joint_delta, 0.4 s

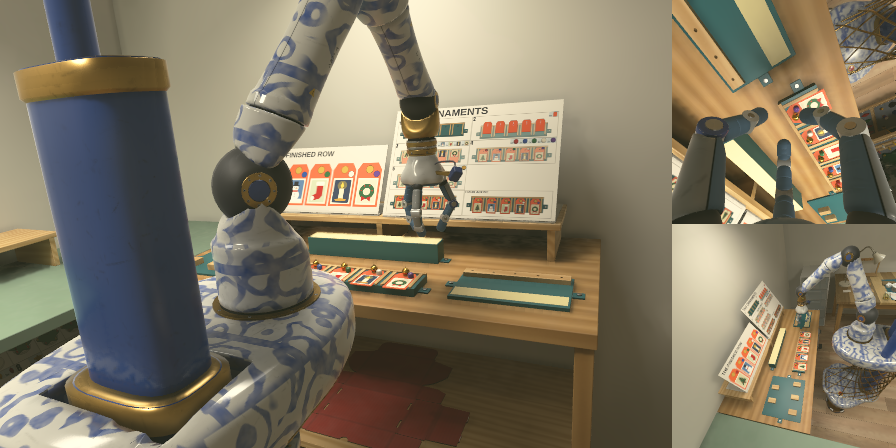R joints 44 27 33 113 -21 46 -119, 460 -119 982, 0 -1 -100, -50 87 -1, 42, tips 0 -30 147, 25 14 146, -25 14 146. Torso joints 584. Base. Camera -490 -428 1248, 85 47 -24, 46 -88 -9

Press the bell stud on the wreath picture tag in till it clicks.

R550486506456522555430502t500500500i501501500m499500500 B500500500
